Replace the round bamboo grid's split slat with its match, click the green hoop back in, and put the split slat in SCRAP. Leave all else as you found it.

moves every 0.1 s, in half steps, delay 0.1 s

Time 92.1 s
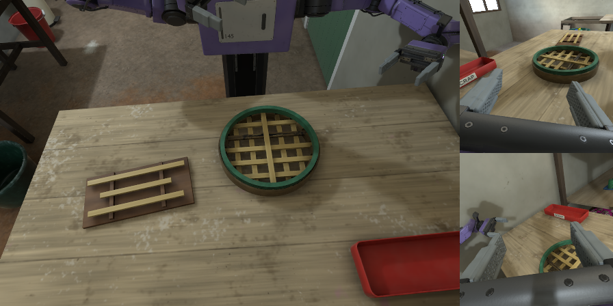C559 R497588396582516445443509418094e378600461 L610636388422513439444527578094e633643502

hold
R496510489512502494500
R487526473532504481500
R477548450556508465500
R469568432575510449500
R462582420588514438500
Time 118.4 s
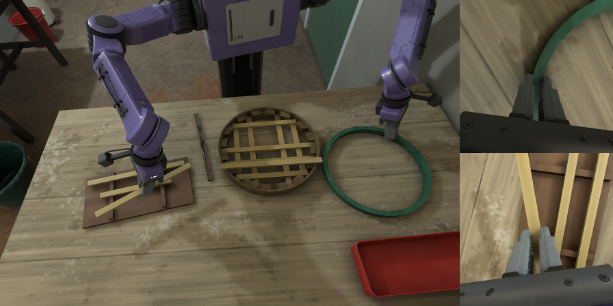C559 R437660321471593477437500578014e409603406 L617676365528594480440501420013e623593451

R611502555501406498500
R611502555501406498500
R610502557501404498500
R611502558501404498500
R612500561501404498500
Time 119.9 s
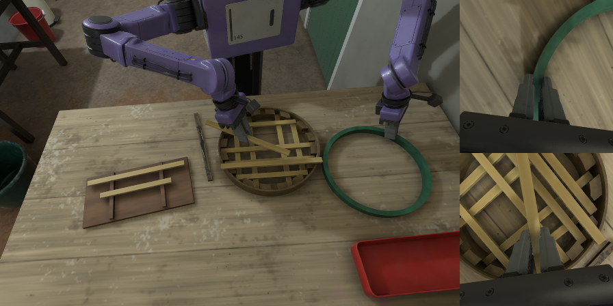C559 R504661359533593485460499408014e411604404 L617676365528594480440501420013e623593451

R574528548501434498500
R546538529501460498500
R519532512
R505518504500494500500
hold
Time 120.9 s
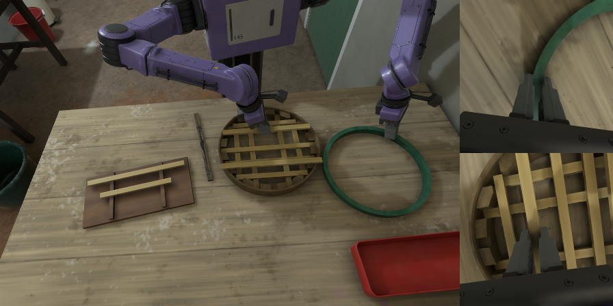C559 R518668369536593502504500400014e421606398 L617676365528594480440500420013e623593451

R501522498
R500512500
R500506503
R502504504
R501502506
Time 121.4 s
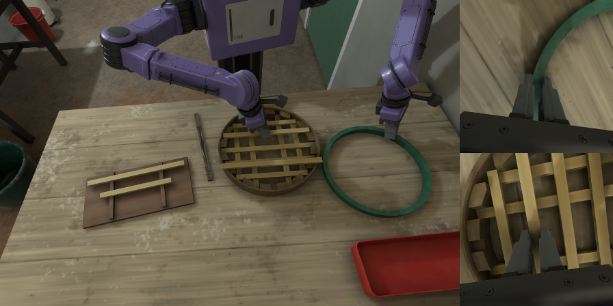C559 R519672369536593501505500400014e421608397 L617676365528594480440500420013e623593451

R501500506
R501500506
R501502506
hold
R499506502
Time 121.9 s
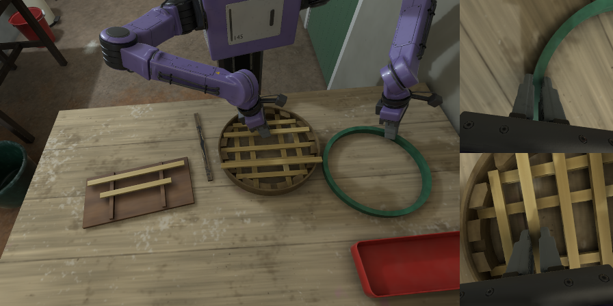C559 R519672370536593501504500400014e421608397 L617676365528594480440501420013e623593451

R500508500500500500500
R501512498
R501514498
R501514498
R500512500
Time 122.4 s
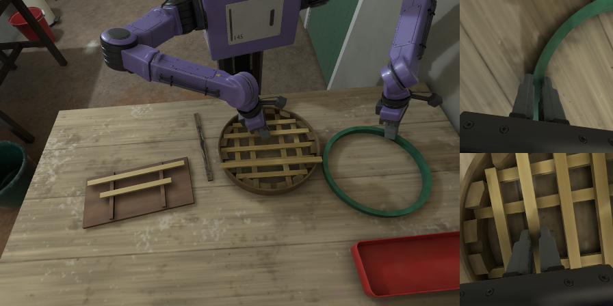C559 R519675370536593501504500400014e421609397 L617676365528594480440500420013e623593451

R500508500
hold
hold
hold
R500500500500500500519
hold
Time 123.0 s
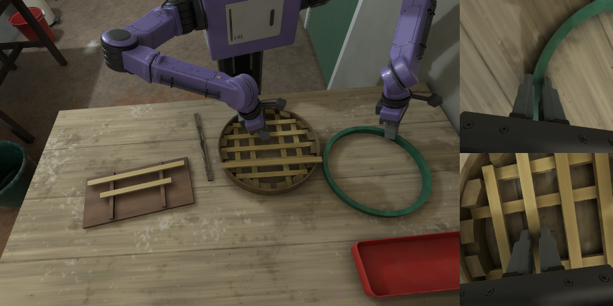C559 R519676370536593501504500400016e421609397 L617676365528594480440500420013e623593451

hold
hold
R501498498
R500486500
R500466500
R500436497
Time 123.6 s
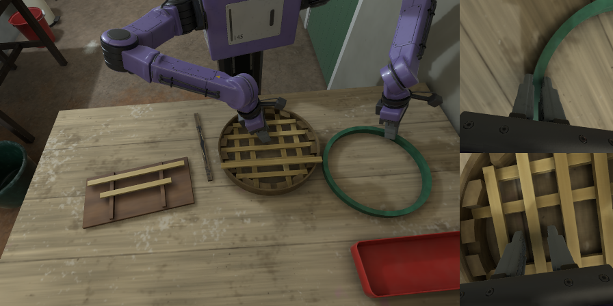C559 R518674370536593501504500400033e421609397 L617676365528594480440500420013e623593451

R497410490500500500507
R488400466
R477406438500500503508
R466422412
R461436399499500504500
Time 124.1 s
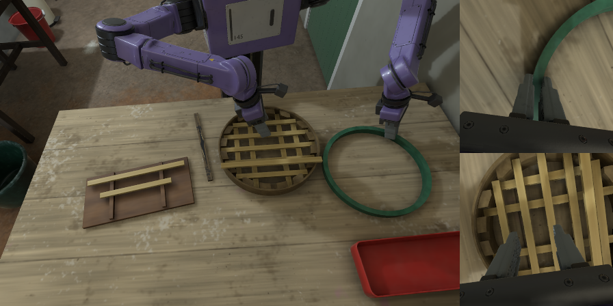C559 R516656363536593501504500400048e421603399 L617676365528594479440500420013e623593451

R458446396499500504500
R461452401
R467462421500500503500
R476474442
R487486468
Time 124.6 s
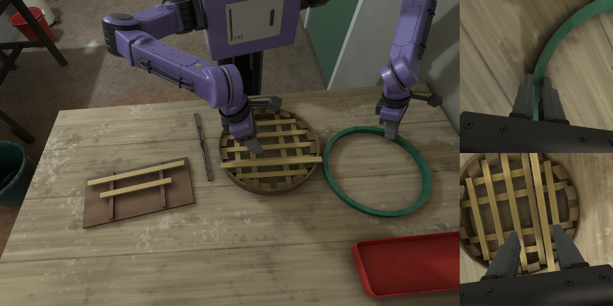C559 R507645342534594502504500400048e428599397 L617676365528594480440501420013e623593451

hold
hold
hold
R507518500499502502489
R514540501
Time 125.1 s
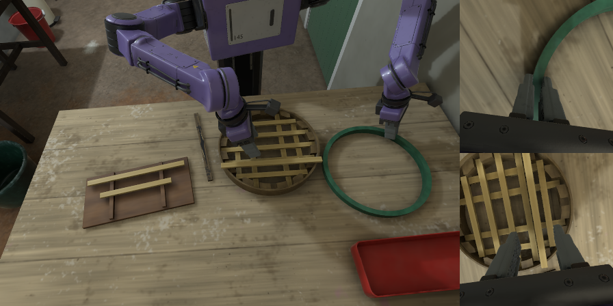C559 R507645340533594501504500400037e428599397 L617676365528594480440500420013e623593451

R526572502
R533592502
R535598503
R532590504
R526572502500502500500
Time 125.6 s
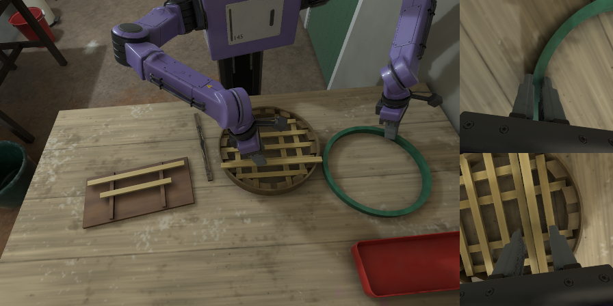C559 R513663340533595501504500400037e431606394 L617676365528594480440501420013e623593451

R522556501
R513534500
hold
hold
R500502500500500500462
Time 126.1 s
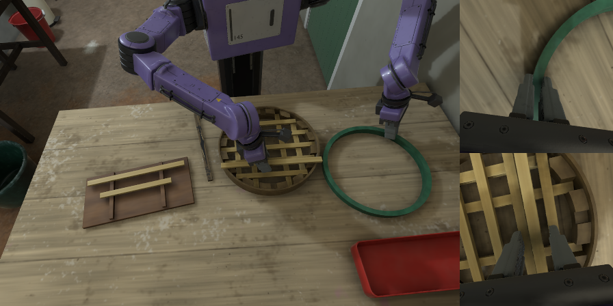C559 R516670340533595501503500400037e433609392 L617676365528594480440500420013e623593451

hold
hold
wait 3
R502486504500508500500
R504474508500518500500
R507472518500542500500
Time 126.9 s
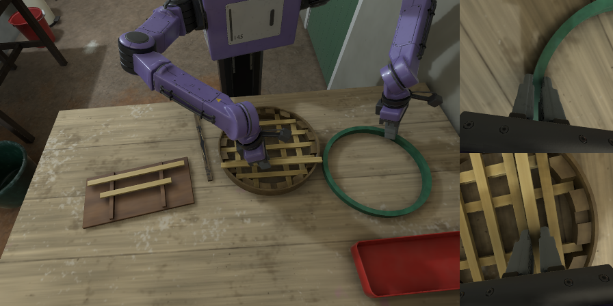C559 R516669341533595500500500400014e433608393 L617676365528594480440501420013e623593451

R509484529499564502500
R508496536500582500500
R507500540498588499500
R509500542498590499500
R509500542500590500500 L500500500
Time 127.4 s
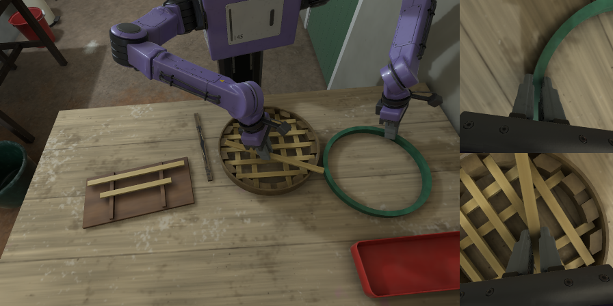C559 R517666347528594483451499413014e428603396 L617676365528594480440500420013e623593451

R509500542500588500500 L500488500
R506500542501590498500 L500470500
R503502542500590500500 L500442497
R502500544500588500500 L498424499
R503500540500578500500 L498426499
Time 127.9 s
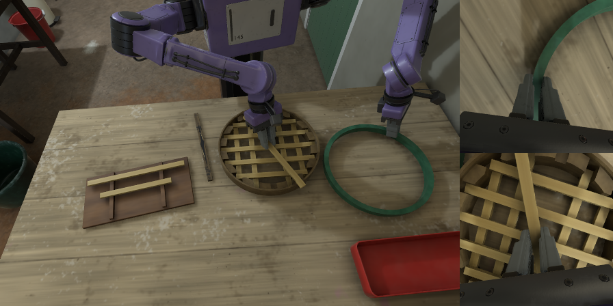C559 R519667355514594470411499455014e432597397 L617673365528594480440501420013e623592452

R502500534500564500500 L500442500
R502500521500540500500 L500464500
hold
R499500502 L500494500497500500500
hold
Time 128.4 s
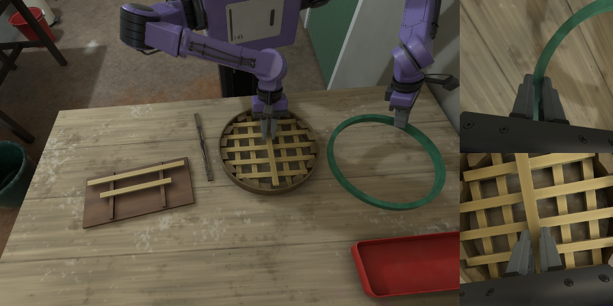C559 R519667362500594467400499496014e439594397 L617661365528594480440501420013e622588455

hold
R500518500500500497500 L500498500
R502532501
R500536500
R500526500
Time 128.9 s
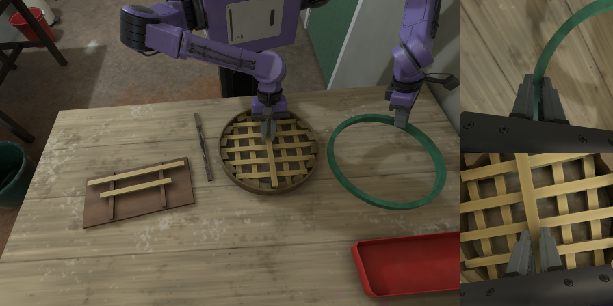C559 R519670361501594467400500496014e439596396 L617661365528594479440500420013e622588455

R499512502
R496504502
R494504501
hold
R493504500
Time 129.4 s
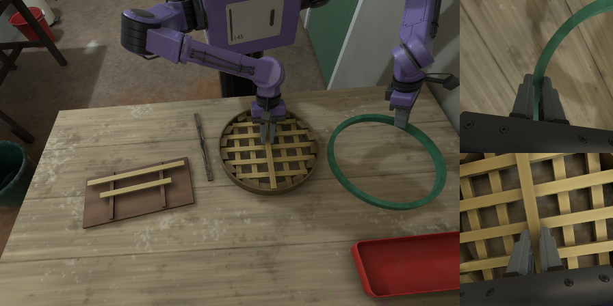C559 R519673361502594467400500496014e439597395 L617661365528594479440500420013e622588455

hold
R494500501
R494502501
R497506500
R500508500
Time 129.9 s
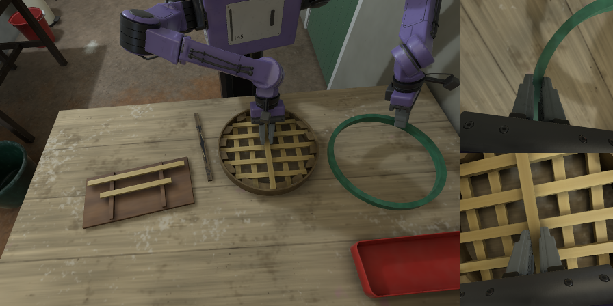C559 R518673361502594467400501496014e438597395 L617661365528594479440500420013e622588455

R502508501
R502506501
hold
hold
R500504500501500498517
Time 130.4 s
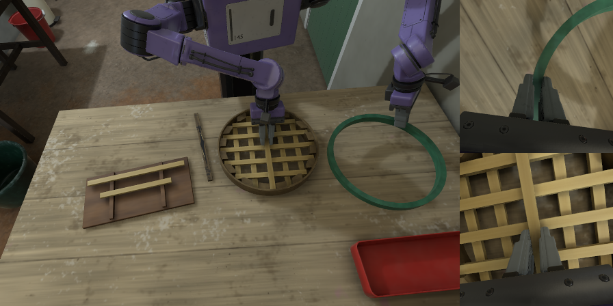C559 R518674361502594466400500496014e439597395 L617661365528594479440500420013e622588455

hold
R500502500
hold
R500490503
R500474503
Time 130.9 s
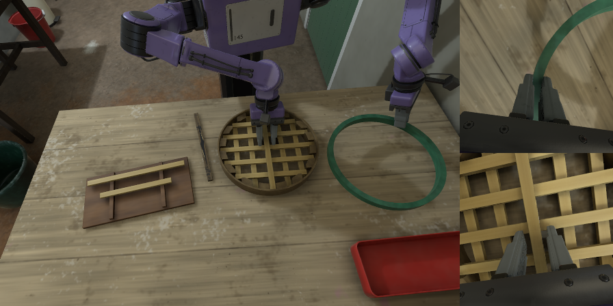C559 R518674361502594467400501496031e438597395 L617661365528594479440500420013e622588455

R499448502 L487498498497504500500
R497418500 L468500493497514500500
R481402498500496500489 L434500485497532500500
R451404499499490502500 L396500480499550502500
R418426496499484502484 L367500474499564502500
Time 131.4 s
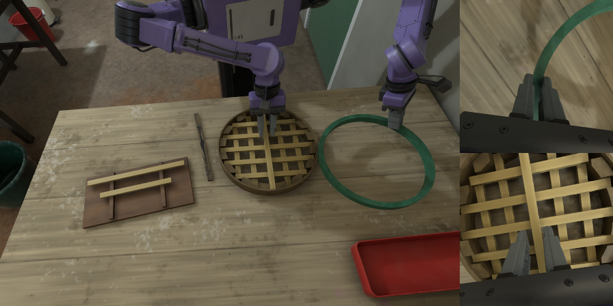C559 R515658361503594467400501494020e434591399 L608662363524594475428500430013e621587453

R389456495499478502500 L347502471499570502500
R378482494500474500495 L340504471499574502500
R378494494500472500500 L338502469499576502500
R394500496500476500500 L341502472499576502500
R417500498499482502500 L346502473499574502500
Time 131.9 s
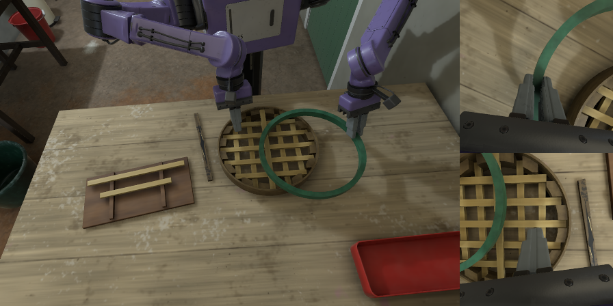C559 R491652360509594467403501476000e409594410 L575662356508594466402501479013e613588444

R447500498499490502500 L362502477499564502500
R474500498 L392502482498550503500
R491502498500498500500 L430502488498532503500
hold
L488498499
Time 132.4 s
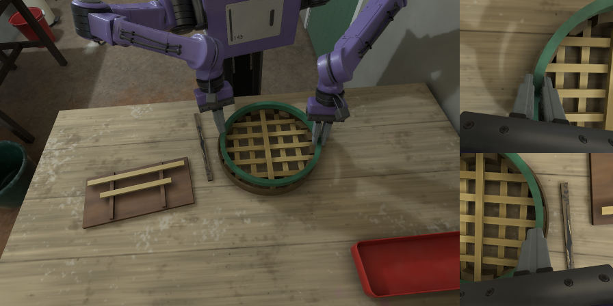C559 R485653359511594467404501471000e403597414 L553663352496593465401501514013e606591436

L497498500
hold
hold
R499514502500500503500 L502504501502500501500
R499528502 L502508501
R499544502 L502514501
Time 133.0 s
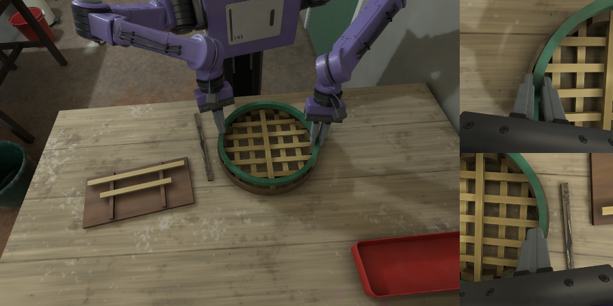C559 R484654359510594467404500471000e403597413 L553663352496593465401501514013e606591436

R500548500 L500518500500500503500
R500546500 L499520502
R500540503 L499520502
R500532503 L500518503
R500526500 L502516501
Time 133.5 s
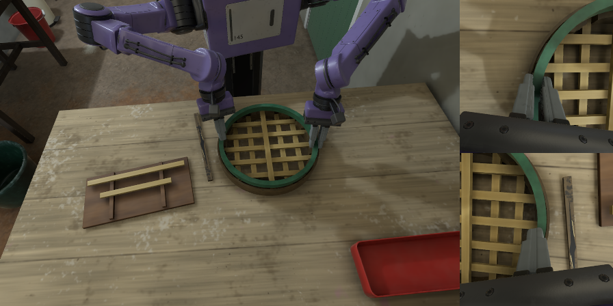C559 R484663359509594467404500471000e403600412 L553668352495594465401500514013e606593435

R500522500e499514494 L500516500
R500518500 L500516500e494502495
L500518500
hold
R500506500 L500510500
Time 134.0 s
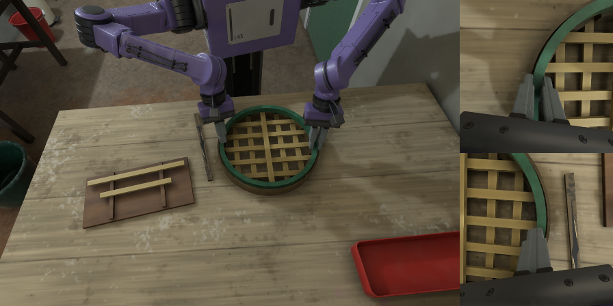C559 R484666359510594466404500471000e403602411 L553669353495593465401500514013e605593435

R500494500 L500504500
R500476500 L500498500
R500458500 L500496500
R500448500 L500492500
R502454501 L500490500
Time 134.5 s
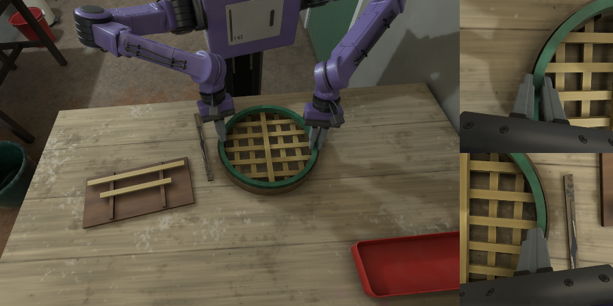C559 R484662359510594467404500471000e403600412 L553669352495593465401500514013e606593435

R500470500 L499488502
hold
hold
hold
hold
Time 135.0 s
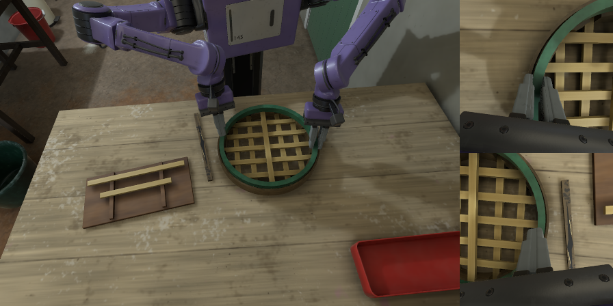C559 R484657359510594467404500471000e403599413 L553668352496594465401501514013e605592435

R500482507500500500521 L499502502
R498466513500500500540 L499506502502500501523
R494446521500500500540 L499506502
R492434524500500500533 L500502503
R494428525 L501486508500500500500
R494428525 L504464515500498500503
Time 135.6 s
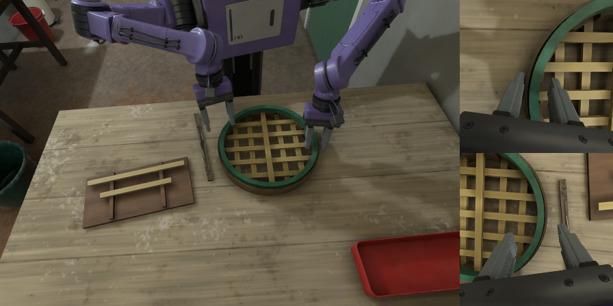C559 R483647363510594467404500471069e402596416 L553668353495594466401500514036e605592435

R495436524 L509432534500492500500
R494446521 L517414550500480500510
R495464514 L531422565500456500500
L546448576500432500511
L555476581503416500500
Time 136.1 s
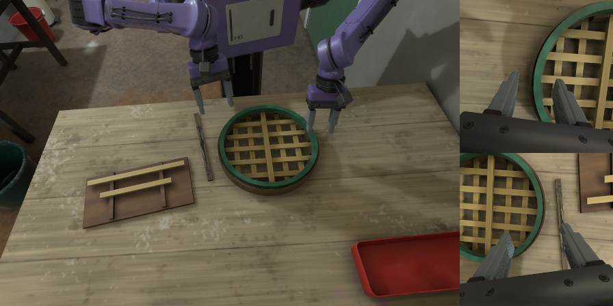C559 R482636367510594467404500471069e401593419 L557654362501594465400500498060e609583445

L556494582503408500510
L558500580503406500500
L556502582503406500500
L556500582503406500500
L554500582503408500500
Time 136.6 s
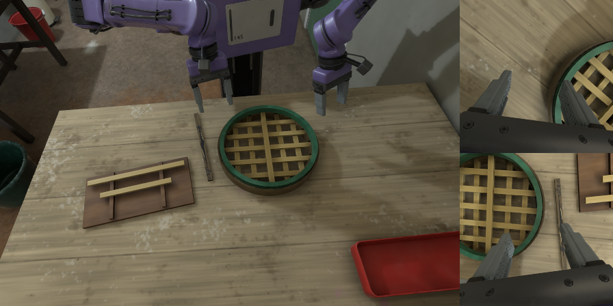C559 R482635367510594467404500471069e401593419 L568652379521594473423500436070e611576454

L548502573503418500500
L539502561501432498500
L526502539501456498500
hold
hold
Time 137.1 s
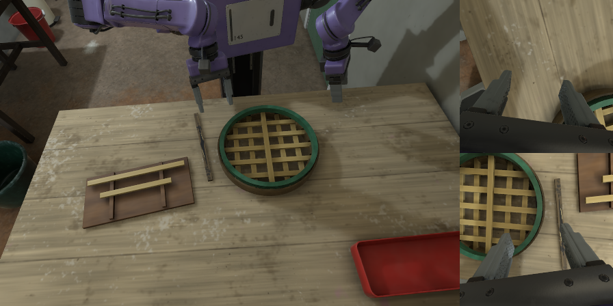C559 R482635367510594467404500471069e401593419 L577653392531594487463500407070e612574459

hold
hold
B500500498
B500500491
B500500481
B500500470
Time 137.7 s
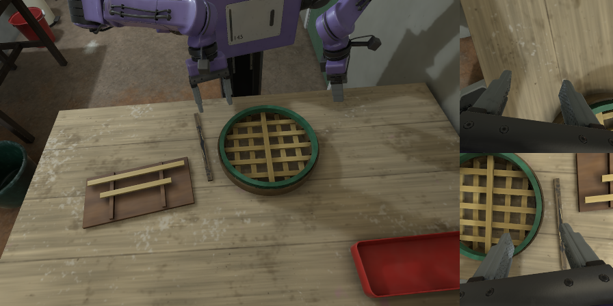C559 R480635367509594467404499473069e399593422 L575653391532594488463500407070e611574456

L497500500 B500500461
R497500500 L497500500 B500500452
B500500444
B500500437
L498498499 B500500431
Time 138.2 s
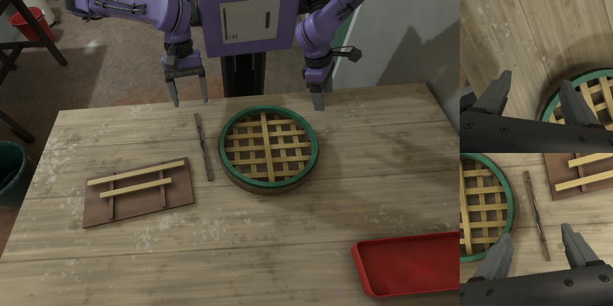C559 R459635373503594466401500489069e388593443 L557653381529594483448500415070e602574437

R499500502 B500500426
B500500422
L499500502 B500500419
Le495494504 B500500418
L499500502 B500500418
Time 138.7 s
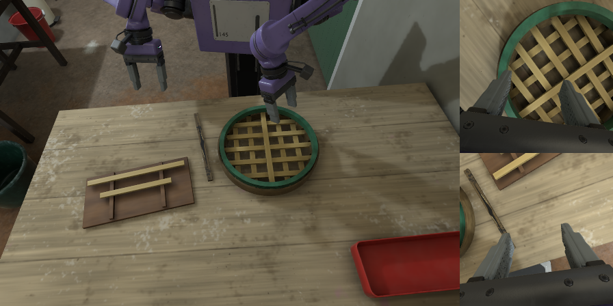C559 R427635392494594466402500518069e378593479 L523653371523594475426501433070e582574412

B500500419
B500500421
B500500425
B500500430
B500500435
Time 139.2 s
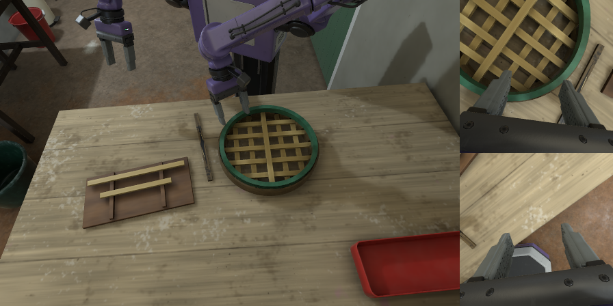C559 R402635419484594470411500545069e380593516 L488653372515594470410501457070e556573395

B500500442
L501500498 B500500451
B500500460
B500500469
R501500498 L503500500 B500500478
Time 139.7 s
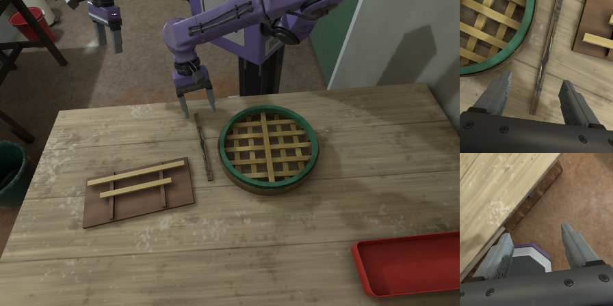C559 R390635440479594473421500561069e386593538 L465653377509594467403501475070e538573388

L503500500 B500500488
R502500497
hold
hold
hold
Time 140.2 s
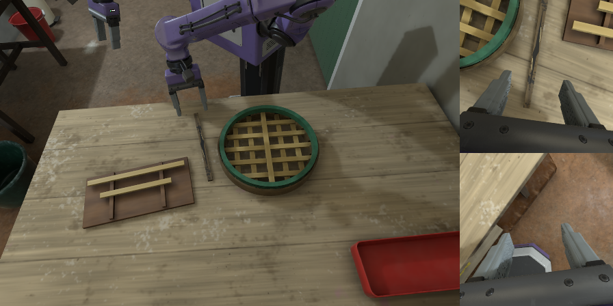C559 R388635443478594474423500564069e387593540 L462653379508594467402500478070e536573387

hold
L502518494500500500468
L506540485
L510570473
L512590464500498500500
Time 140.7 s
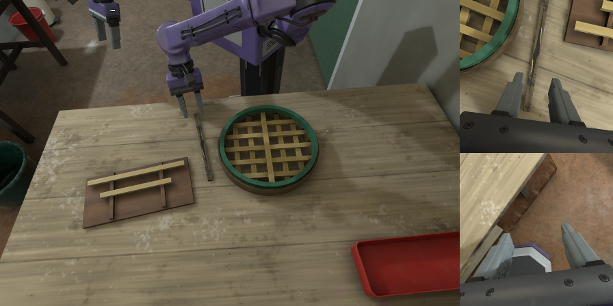C559 R388635443478594474423500564069e387593540 L463658376508594467403501478038e536575385

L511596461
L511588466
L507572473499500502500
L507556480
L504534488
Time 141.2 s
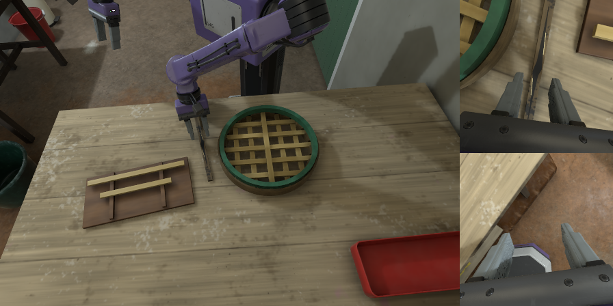C559 R388635443478594474423500564069e387593540 L465676370508594467403500477038e533583379

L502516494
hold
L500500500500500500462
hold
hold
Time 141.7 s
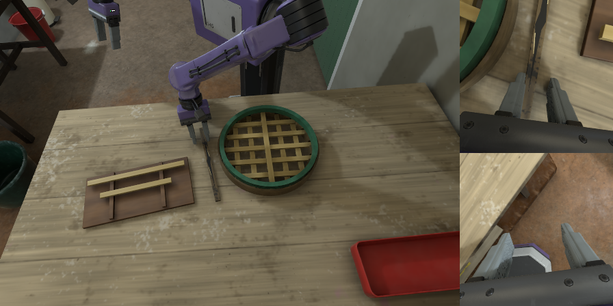C559 R388635443478594474423500564069e387593540 L465678369508594467403500477015e533584378

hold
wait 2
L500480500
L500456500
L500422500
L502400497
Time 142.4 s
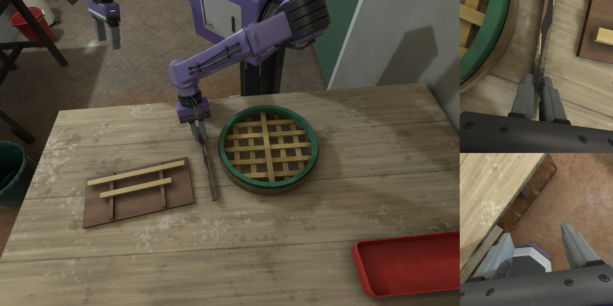C559 R388636443478594474423500564069e387593540 L465674369508594467403500477015e534583379

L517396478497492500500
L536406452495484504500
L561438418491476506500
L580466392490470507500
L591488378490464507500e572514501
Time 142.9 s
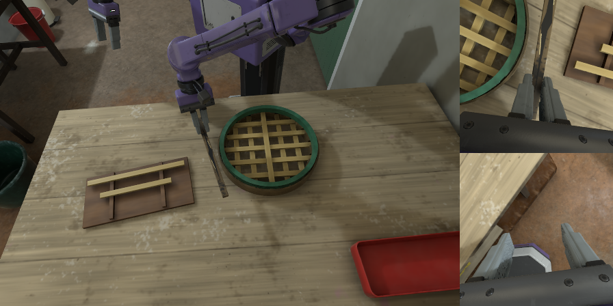C559 R388636443478594474423500564069e387593540 L472655360508593465405496468015e545577383

L594494373488462506500
L594496373487462508500
L596494374485462506500
L601496378487462508500
L604496380487460508500
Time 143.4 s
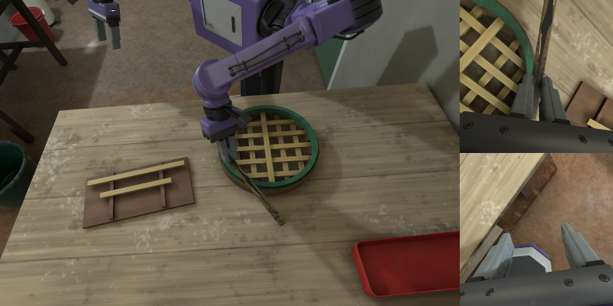C559 R388635443478594474423500564069e387593540 L495653331514591460420486442015e562583383

L609496384486458509500
L612496386484458508500
L617496393484456508500
L622494396484456508500
L626494401484456508500e530524503
